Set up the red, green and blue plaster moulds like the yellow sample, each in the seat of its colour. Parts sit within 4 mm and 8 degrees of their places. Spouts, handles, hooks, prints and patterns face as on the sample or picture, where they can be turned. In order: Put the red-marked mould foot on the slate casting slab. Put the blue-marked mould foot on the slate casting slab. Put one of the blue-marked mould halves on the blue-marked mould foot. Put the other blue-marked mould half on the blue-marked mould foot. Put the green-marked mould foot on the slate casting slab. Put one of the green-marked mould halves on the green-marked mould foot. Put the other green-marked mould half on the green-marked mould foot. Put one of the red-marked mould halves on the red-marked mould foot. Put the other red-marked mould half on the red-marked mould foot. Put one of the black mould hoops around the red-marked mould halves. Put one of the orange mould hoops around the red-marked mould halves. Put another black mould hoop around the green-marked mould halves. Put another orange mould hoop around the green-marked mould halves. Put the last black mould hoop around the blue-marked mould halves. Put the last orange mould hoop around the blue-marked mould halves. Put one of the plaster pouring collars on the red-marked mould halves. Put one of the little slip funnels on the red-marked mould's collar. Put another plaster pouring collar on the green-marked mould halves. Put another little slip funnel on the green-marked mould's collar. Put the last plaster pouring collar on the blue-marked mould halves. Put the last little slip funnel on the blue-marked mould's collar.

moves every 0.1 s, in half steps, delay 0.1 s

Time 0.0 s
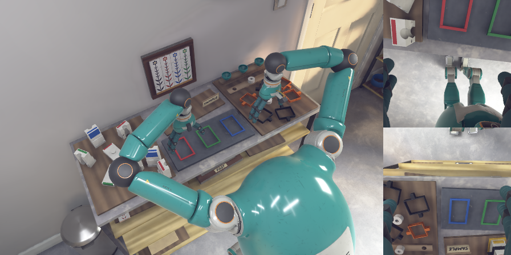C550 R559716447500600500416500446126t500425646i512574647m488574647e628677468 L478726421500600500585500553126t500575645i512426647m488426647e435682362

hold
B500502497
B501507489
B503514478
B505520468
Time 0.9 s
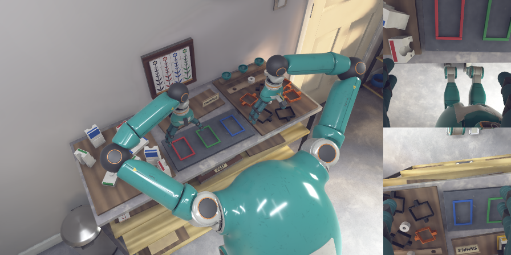C550 R560716443500600500409500459126t500425646i512574647m488574647e631677455 L476726429500600500592500540126t500575645i512426647m488426647e425682375

B509533447
B508531450
B507528455
B506524462
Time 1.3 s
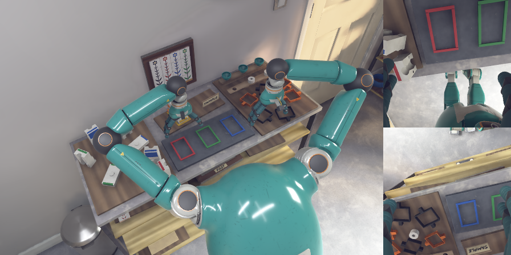C550 R559716438500600500404500474126t500425646i512574647m488574647e631677439 L474726438500600500597500525126t500575645i512426647m488426647e416682392

B504518472
B502511482
hold
hold
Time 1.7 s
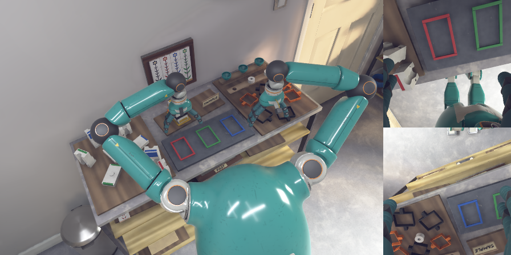C550 R559716436500600500402500481126t500425646i512574647m488574647e631677430 L474726442500600500598500518126t500575645i512426647m488426647e412682402

hold
hold
hold
R511498504500496500500t500504500i500496500m500496500 L494488500t500496500i500504500m500504500
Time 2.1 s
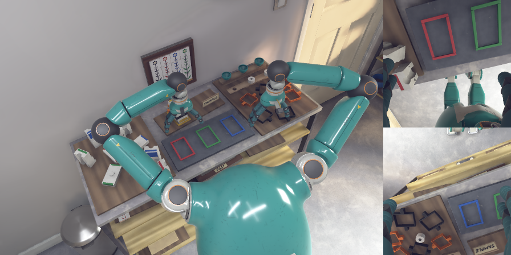C550 R559716436500600500402500481126t500425646i512574647m488574647e631677430 L474726442500600500598500518126t500575645i512426647m488426647e412682402

R531498509500492500500t500512500i500488500m500488500 L485478501t500488500i500512500m500512500
R555506513500486500500 L466482499500498500500t500488500i500512500m500512500
R574514519500480500500t500510499i500489499m500489499 L447496501500492500500t500490500i500511500m500511500
R589522525500474500500t500506499i500497499m500497499 L427510502500488500500t500493500i500511500m500511500
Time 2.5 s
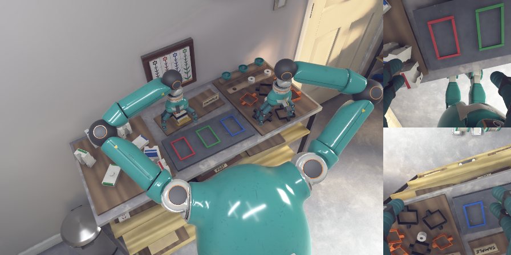C550 R568716438500600500404500473109t500436646i512562647m488562647e636680428 L469723442500600500598500519109t500564646i512438647m488438647e410682400

R597526525501470498500t500503500i500501500m500501500 L410522503500482500500t500494500i500511500m500511500
R600530524501470498500t500504502i500493501m500493501 L402532502500480500500t500494500i500511500m500511500
R599530526501470498500t500498500i500498500m500498500 L400536501499478502500t500494500i500504500m500504500e461524442
R599532526503470499500t500503501i500495501m500495501 L400540501499478502500t500493500i500504500m500504500
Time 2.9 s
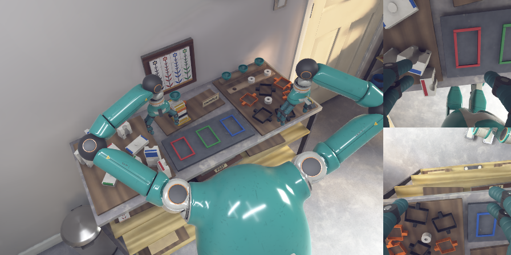C550 R588722444500600500412500453100t500441646i512558647m488558647e649691416 L450728443500600500595499532089t500556646i512450647m488450647e402688391

R597532525503470499500t500517501i500488501m500488501 L400540501499478502500t500492500i500504500m500504500
R586532521501474498500t500502500i500498500m500498500 L398542501499478502500t500499500
R570528518500478500500t500508500i500494500m500494500 L398542501500480500500t500488500i500513499m500513499
R552524514500482500500t500491498i500507499m500507499 L400544501500480500500t500498500i500501500m500501500
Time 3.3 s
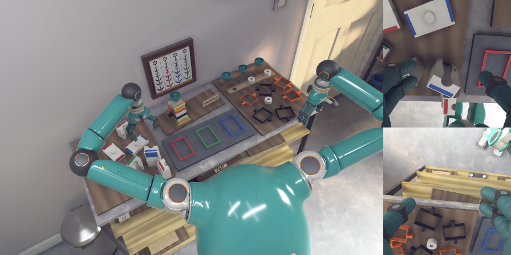C550 R607729449500600501423500437085t500448647i512551648m488551648e658698403 L428736443500600500588500547079t500550646i512454647m488454647e395693379

R535520510501488498500 L400544501501478503500i500501500m500501500
R517514506 L402544502501478503500t500502499i500495500m500495500
L404546502500478500500
L406550501500478500500
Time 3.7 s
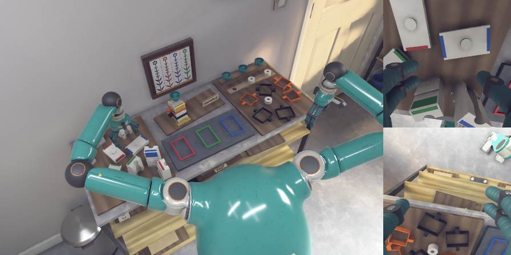C550 R614733451500600501427501431098t500442645i512556647m488556647e660700397 L404747444500600500578500562074t500547646i512455647m488455647e392698370

Ri500501500m500501500 L413550501501480503500
L428548500501486503500
L445546500499490502500
L466542501
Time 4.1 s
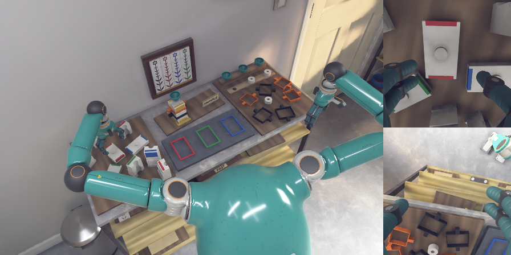C550 R614733451500600501427501431099t500441645i512557647m488557647e659700397 L390757444500600500571500570075t500547645i512455647m488455647e391700369

L483536500
L496520501
hold
L502500501
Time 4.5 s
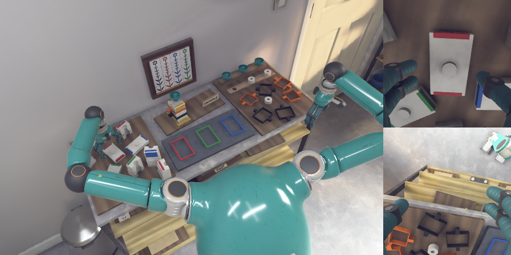C550 R614733451500600501427501431099t500441645i512557647m488557647e659700397 L386763444500600500570500571075t500547645i512455647m488455647e390701369

hold
L500502500
L502514501503498499500
L502528501e501496498
Re501506503 L502530501
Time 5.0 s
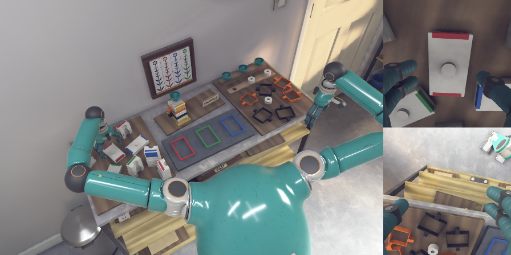C550 R614733451500600501427501431099t500441645i512557647m488557647e659700397 L387764444500600500570500572075t500547645i512455647m488455647e390702369

L501522503
L500516500
L500504500
hold
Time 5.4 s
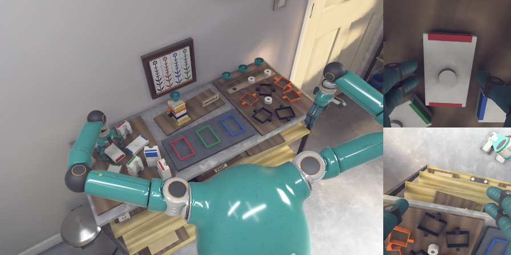C550 R614733451500600501427501431099t500441645i512557647m488557647e660701398 L387769444500600501569499572075t500547645i512455647m488455647e390702369

hold
Lt500495500i500504500m500504500
Li500505500m500505500
Lt500495500i500505500m500505500
Lt500495500i500505500m500505500
